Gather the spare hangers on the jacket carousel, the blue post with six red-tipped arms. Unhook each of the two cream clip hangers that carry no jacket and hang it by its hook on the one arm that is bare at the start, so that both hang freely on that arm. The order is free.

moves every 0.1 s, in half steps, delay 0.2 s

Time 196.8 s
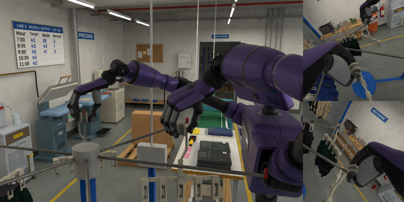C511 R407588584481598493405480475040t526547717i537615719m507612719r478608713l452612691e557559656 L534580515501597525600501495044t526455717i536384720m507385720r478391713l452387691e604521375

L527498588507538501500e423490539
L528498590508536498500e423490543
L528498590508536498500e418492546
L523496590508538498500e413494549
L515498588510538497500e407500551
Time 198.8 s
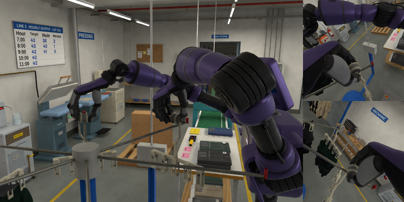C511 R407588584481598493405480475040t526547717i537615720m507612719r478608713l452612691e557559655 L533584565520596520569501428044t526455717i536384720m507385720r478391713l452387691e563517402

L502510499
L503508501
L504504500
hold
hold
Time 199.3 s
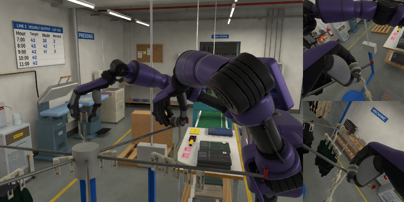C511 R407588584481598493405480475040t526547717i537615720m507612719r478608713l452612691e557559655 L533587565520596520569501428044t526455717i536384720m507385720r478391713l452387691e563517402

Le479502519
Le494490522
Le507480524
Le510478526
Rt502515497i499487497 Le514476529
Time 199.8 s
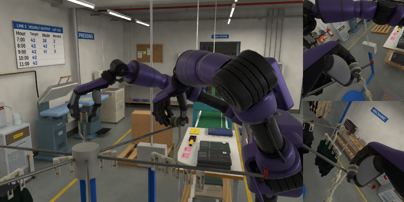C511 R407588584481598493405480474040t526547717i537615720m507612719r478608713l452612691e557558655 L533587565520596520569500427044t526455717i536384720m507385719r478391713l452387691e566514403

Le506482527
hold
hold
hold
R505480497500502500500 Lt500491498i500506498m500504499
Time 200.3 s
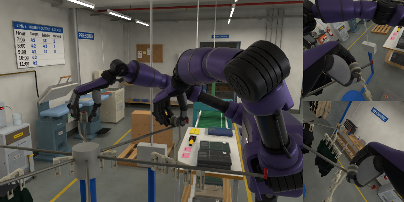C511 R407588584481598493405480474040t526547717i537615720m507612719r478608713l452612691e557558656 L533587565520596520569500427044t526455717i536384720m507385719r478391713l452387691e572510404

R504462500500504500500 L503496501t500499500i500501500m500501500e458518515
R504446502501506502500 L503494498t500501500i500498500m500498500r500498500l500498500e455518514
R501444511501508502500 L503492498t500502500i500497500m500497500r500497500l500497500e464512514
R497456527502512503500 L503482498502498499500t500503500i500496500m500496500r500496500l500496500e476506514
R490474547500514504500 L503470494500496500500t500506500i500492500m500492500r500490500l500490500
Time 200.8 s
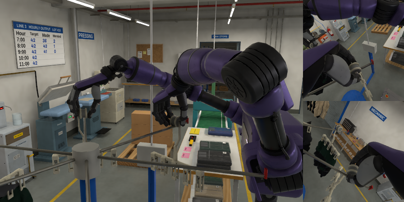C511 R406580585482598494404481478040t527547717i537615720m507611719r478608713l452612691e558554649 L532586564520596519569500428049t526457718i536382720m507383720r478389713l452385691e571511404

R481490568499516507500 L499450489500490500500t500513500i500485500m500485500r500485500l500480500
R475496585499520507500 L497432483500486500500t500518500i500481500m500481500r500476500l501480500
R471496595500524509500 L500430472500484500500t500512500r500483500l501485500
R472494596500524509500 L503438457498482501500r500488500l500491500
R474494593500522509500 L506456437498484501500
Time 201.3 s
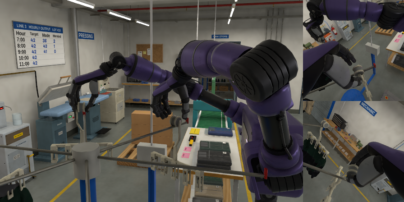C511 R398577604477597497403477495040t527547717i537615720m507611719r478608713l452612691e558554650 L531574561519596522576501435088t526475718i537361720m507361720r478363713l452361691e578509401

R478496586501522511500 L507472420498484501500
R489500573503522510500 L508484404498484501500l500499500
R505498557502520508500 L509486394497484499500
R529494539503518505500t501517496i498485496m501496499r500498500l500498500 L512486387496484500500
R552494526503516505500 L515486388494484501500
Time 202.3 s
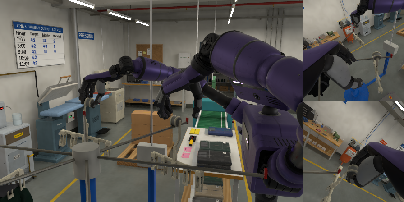C511 R407578632467594507411466530040t526547717i537615720m507611719r478606713l452610691e571544676 L534563512510595530593502463090t526476718i537360720m507360720r478359713l452356691e602532365

R577496429499510487500 L511488386493482499500e502540471
R578496419499508487500 L512488387492482498500
R579498416499508487500 L513488389490484499500
R579498416499508487500 L512488392490484499500
R578500414500508488500 L510488391490484499500
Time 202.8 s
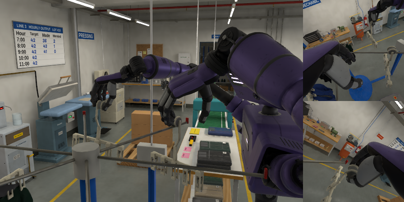C511 R428579615471595509413470539040t526547717i537615720m507611719r478606713l452610691e576536674 L536561482505595532598502480090t526476718i537360720m507360720r478359713l452356691e607553350

R580500413500506488500 L511488393489484497500
R581500415499506489500 L512488399491484496500
R583500419499508489500 L510490421492488498500
R583500419499510489500 L509492442490492499500e493494504
R584500418499510489500 L506494467
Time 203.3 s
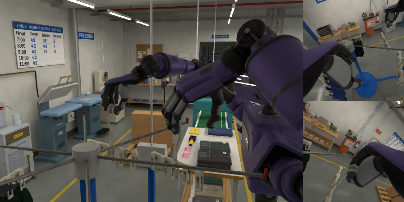C511 R449580594476597509415474547040t526547717i537615720m507611719r478606713l452610691e579529665 L538558456500595533600502495090t526476718i537360720m507360720r478359713l452356691e606571343

R585500419499510489500 L505496488492498498500
R587500423500510491500
R590500424500510491500
R592500427501512493500e494492432
R595500428501514493500e497490430
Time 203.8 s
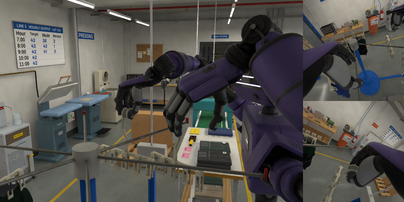C511 R472581574480597510420478556040t526547717i537615720m507611719r478606713l452610691e581522652 L538558451500596529600500497090t526476718i537360720m507360720r478359713l452356691e607570344

R597500427501516493500
R596498430502516495500t502518496m500498500
R592502432502514495500
R587504430501512493500
R572504436502510492500
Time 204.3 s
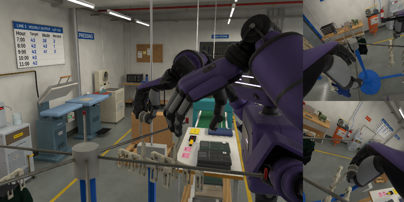C511 R496581557481597512429478567040t526547717i537615720m507611719r478606713l452610691e586515635 L538558451501596528600500497090t526476718i537360720m507360720r478359713l452356691e607569344

R555502446501508493500
R541502458501506493500
R532502471500504496500e496506465
R521500481e500502479
Re492508493
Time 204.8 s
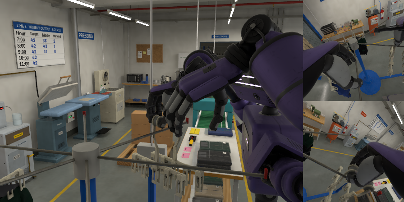C511 R509583545484598514435479573040t526547717i537615720m507611720r478606713l452610691e589514621 L538558451500596528600500497090t526476718i537360720m507360720r478359713l452356691e607570344

hold
hold
R503498498499500498500
hold
R505500497
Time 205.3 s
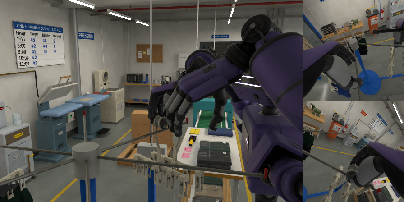C511 R510583545485598514434480573040t526547717i537615720m507611720r478606713l452610691e590513620 L538558451500596528600501497090t526476718i537360720m507360720r478359713l452356691e607570344

R504506500497500499500
R504512500496500498500
R504514500
R503514498
R503512498
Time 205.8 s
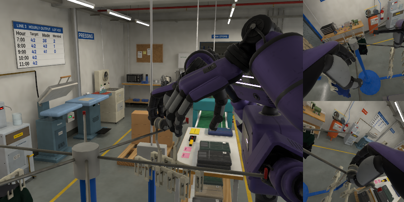C511 R510586544486598512434482573040t526547717i537615720m507611720r478606713l452610691e589514621 L538558451500596528600501497090t526476718i537360720m507360720r478359713l452356691e607570344

R506508499
R504502500
hold
hold
hold
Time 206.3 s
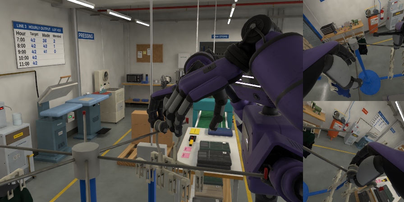C511 R510588544486598513434482573040t526547717i537615720m507611719r478606713l452610691e588514621 L538558451500596528600501497090t526476718i537360720m507360720r478359713l452356691e607570344

Rt501511498i499491498
R505496497t500502500i500498500m500499500
Rt500499500i500501500m500501500r500501500l500501500
R506494499t500498500i500502500m500503500r500503500l500503500
R504484500t500497500i500503500m500504500r500505500l500505500
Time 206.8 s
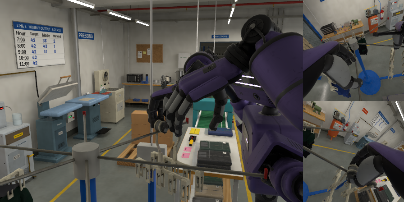C511 R511588544487598512434482573042t526545718i537616720m507611720r478606713l452611691e588514621 L538558451500596528600501497090t526476718i537360720m507360720r478359713l452356691e607570344

R504468500t500495500i500505500m500509500r500509500l500509500
R504444500t500488500i500513499m500517500r500514500l501518500 L504498500
R504424500t501481500i500519499m500519500r500523500l501521500
R504408500i500516500m500518500r500517500l501518500e516486488
R506404499t500492500r500516500l500512500e538472478
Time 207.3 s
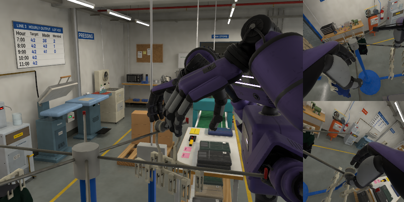C511 R511577544487598513434482573073t526531718i537631719m507630720r478625713l452631691e591512620 L538558451500596528600501497090t526476718i537360720m507360720r478359713l452356691e607570344

R506418499l499507500e532478480
R506440499
R503470501
hold
hold
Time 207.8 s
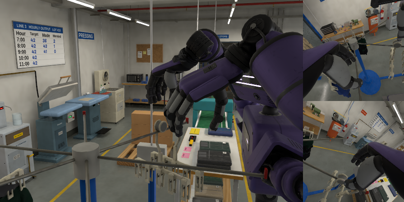C511 R511558544488598512434482573090t526523718i537639720m506640720r478641713l452644691e601505616 L538558451500596528600501497090t526476718i537360720m507360720r478359713l452356691e607570344

hold
R506498499501500502500
hold
hold
R503500501
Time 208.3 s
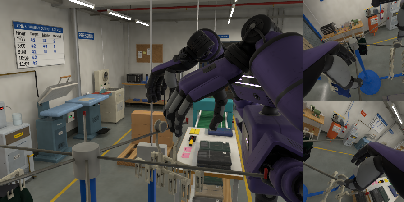C511 R511559544486598513434481573090t526523718i537639720m506640720r478641713l452644691e601505616 L538558451500596528600501497090t526476718i537360720m507360720r478359713l452356691e607570344

R505498502
hold
hold
hold
hold
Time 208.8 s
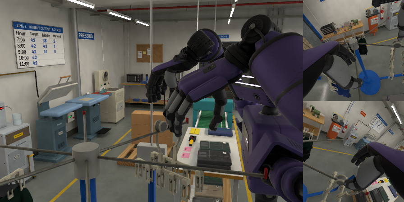C511 R511559544486598513434481573090t526523718i537639720m506640720r478641713l452644691e601505616 L538558451500596528600501497090t526476718i537360720m507360720r478359713l452356691e607570344

hold
hold
hold
hold
hold
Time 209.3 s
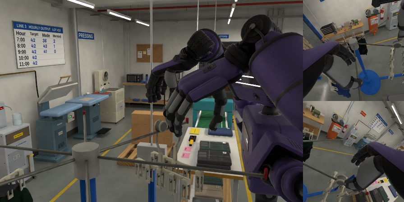C511 R511559544486598513434481573090t526523718i537639720m506640720r478641713l452644691e601505616 L538558451500596528600501497090t526476718i537360720m507360720r478359713l452356691e607570344

hold
hold
hold
hold
hold
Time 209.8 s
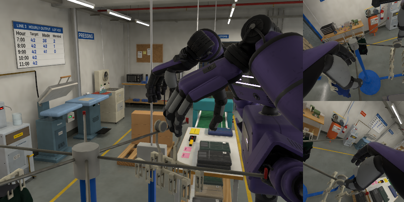C511 R511559544486598513434481573090t526523718i537639720m506640720r478641713l452644691e601505616 L538558451500596528600501497090t526476718i537360720m507360720r478359713l452356691e607570344

hold
hold
hold
hold
hold
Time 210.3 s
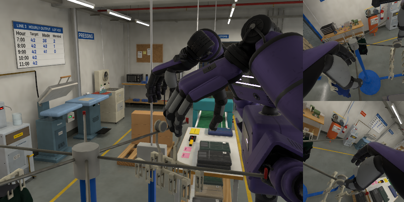C511 R511559544486598513434481573090t526523718i537639720m506640720r478641713l452644691e601505616 L538558451500596528600501497090t526476718i537360720m507360720r478359713l452356691e607570344

done
